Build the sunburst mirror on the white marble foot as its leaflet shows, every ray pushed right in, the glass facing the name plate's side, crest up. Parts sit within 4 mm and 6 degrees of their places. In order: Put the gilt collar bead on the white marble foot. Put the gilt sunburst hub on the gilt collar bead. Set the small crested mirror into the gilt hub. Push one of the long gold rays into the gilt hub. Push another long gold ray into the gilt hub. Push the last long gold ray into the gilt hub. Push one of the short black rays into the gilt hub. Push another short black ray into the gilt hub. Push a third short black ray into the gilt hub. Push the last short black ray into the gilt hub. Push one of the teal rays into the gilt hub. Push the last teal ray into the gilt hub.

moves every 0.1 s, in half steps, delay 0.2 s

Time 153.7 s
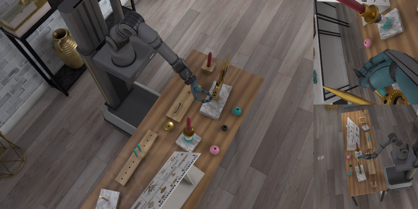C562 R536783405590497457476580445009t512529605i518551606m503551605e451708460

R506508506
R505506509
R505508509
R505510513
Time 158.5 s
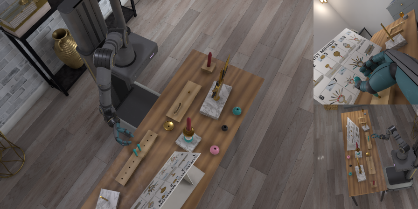C562 R432805359593506463462508408019t512523604i519555606m505555605e415732428

R500526477486506499500
hold
hold
hold
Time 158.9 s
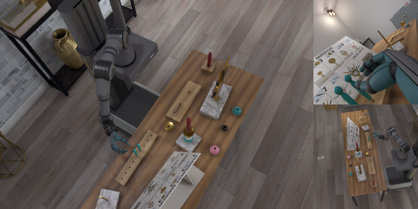C562 R429811354591501460460498409019t512523604i519555606m505555605e413742424

hold
hold
R502500499
R503500498
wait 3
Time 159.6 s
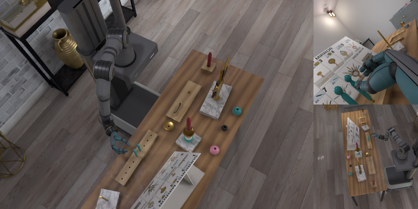C562 R430811354591501459459498409019t512523604i519555606m505555605e413742424

R518512492
R536524482
R545526478499498503500
R543520482
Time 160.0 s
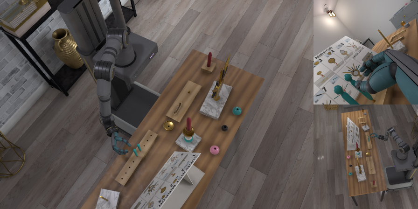C562 R432813352591501459459498409019t512523604i519555606m505555605e414744424

R530512487
R521506492
R511500496
hold
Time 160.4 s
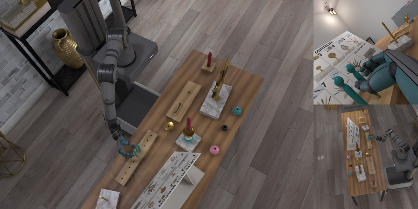C562 R438816349592502460460497408019t512523604i519555606m505555605e417747423

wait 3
Rt500502500i499499500m499498500
hold
hold
Rt500502500i500498500m499498500
Rt500502500
Rt500502500m499498500
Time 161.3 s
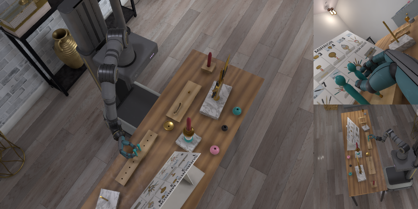C562 R439815349592502460460497408014t513526604i519553606m504552605e417747423

Rt500502500i500498500m500498500
Rt500502500m500498500
Rt500502500i499498499m500497499
Rt500502500i499497499
Rt500502500m500497499
Rt499502500m500497499
Rt499503500
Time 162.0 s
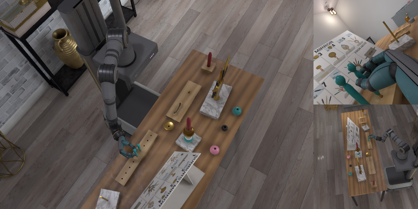C562 R439815349592502460460497408010t513528605i518550605m503550605e417747423

Ri501498500
R499496498502500496500
R499492498
R498482497504500495500
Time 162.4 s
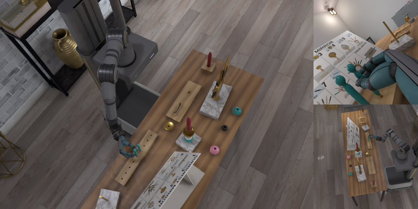C562 R439815349592502460460497408010t512527605i518549605m503549605e417747423

R499472498502500496500
R499462498
R500458500
R500470500
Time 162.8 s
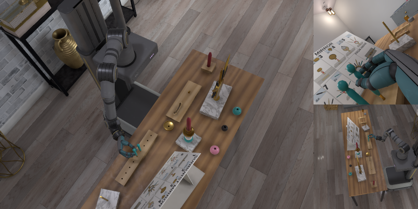C562 R439812349592500460460500408009t512527605i519549605m503549605e416743424

hold
hold
hold
R506462494502498499500
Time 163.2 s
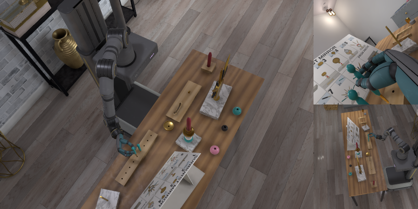C562 R438807349592500460460500408009t512527605i519549605m503549605e417740425

R515426486506496499500
R540402486515492498500
R565410497523490496500
R582436529530492492500
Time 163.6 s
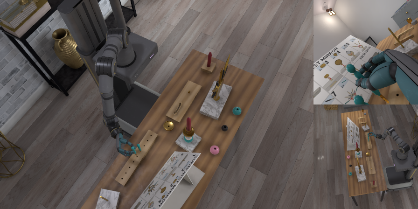C562 R440799347592501461461503408009t512527605i519549605m503549605e418731428

R589464564535496489500e539422554
R589484589537498488500
R590494598537500488500
R592498597537502488500
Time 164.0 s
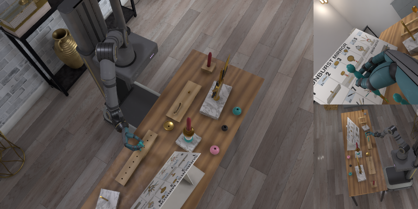C562 R455788354594502466466523409009t512527605i519549605m503549605e424716438

R594500593539502487500
R598500589538502485500
R603500581538504485500
R608500574538506482500
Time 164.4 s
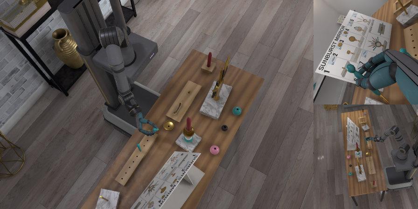C562 R472788372594502465468547418009t512527605i519549605m503549605e429707448

R615502565538506482500
R618504556540506481500
R623504548540506481500
R626504537540508481500
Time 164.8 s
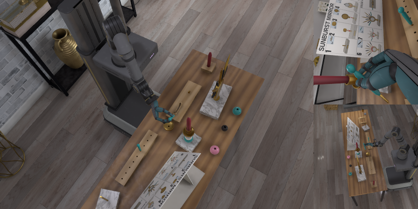C562 R492788385592501461472569433009t512527605i519549605m503549605e435704454

R628508532538508482500
R625510527538508482500
R616512525537508480500
R595512523532506484500
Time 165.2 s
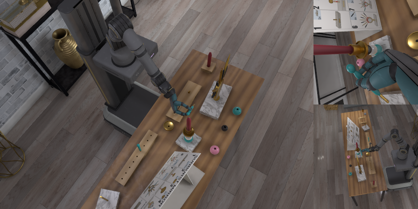C562 R515789392590500457478586454009t512527605i519549605m503549605e443707454

R570512521525506488500
R539508514517504493500
R516504507507502496500
hold
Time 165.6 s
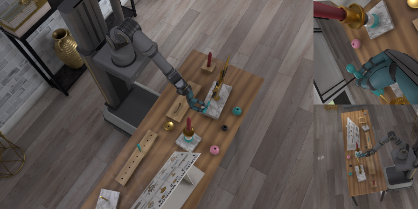C562 R532791396588499453486595473009t512527605i519549605m503549605e449711453

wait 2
R500498500
hold
R500502504
R499506510
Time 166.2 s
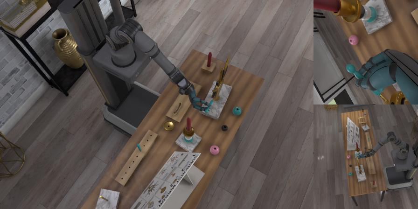C562 R533792397588499452487596474009t512527605i519549605m503549605e449711453

R500508512
R503506512
R506504510
R507504512
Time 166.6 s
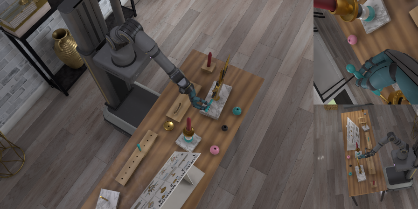C562 R533793399588499452487596474009t512527605i519549605m503549605e450711453

R508504514
R507506517
R509506520
R510508522
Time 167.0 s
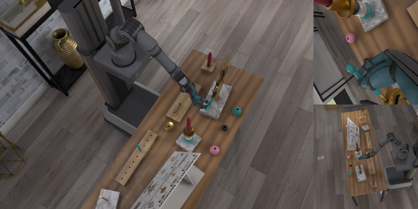C562 R535794401588499452487596474009t512527605i519549605m503549605e451711454

R510506517
R508506514
hold
hold
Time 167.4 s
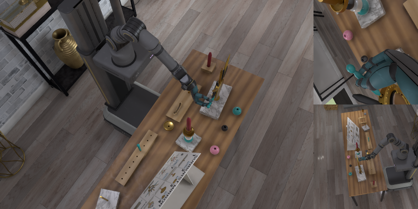C562 R536795405588499452487596474009t512527605i519549605m503549605e453712455

R500500500
hold
hold
hold
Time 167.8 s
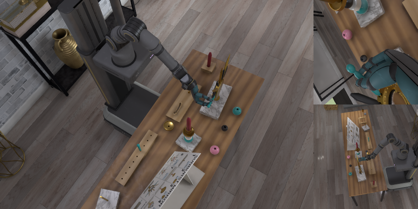C562 R537795405588499452487596474009t512527605i519549605m503549605e453712455

hold
R498498501
hold
hold
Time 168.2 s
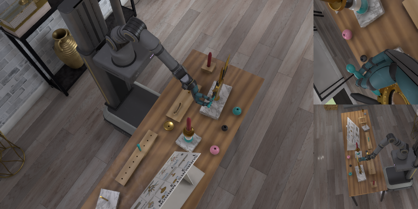C562 R537795405588499452487596474009t512527605i519549605m503549605e453712455

hold
hold
R498500501t500502500
R498502501t500501500i500499500m500499500
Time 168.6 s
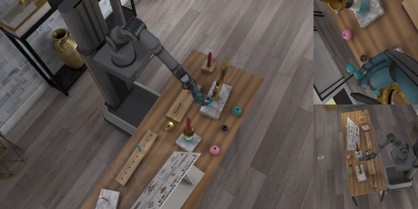C562 R536795405588499452487596474009t512527605i519549605m503549605e453712455

R497502499t500499500i500501500m500501500
Ri500502500m500502500
R499502498t500498500i500503500m500503500
R497502499t500497500i500503500m500503500
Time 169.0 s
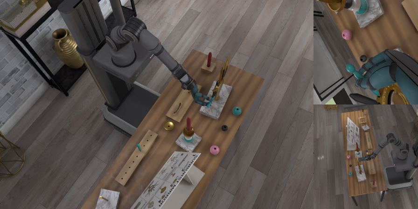C562 R536796405588499453487596474011t512526606i519550605m503550605e453712455

R492500502t500494499i500505500m500505500
R485500506t501497499i500503500m501503500
R473500513t501499499i501502500
R461500516498498501500m502500501
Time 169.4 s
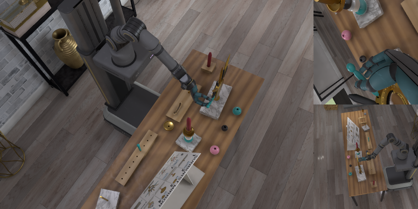C562 R535796406588499452487596474020t512522605i519555605m503555605e452711455

R437498511492496507500t500501500e474474515
R413496498483492515500m501500500
R396498473475490521500t500501500
R391500448470488524500
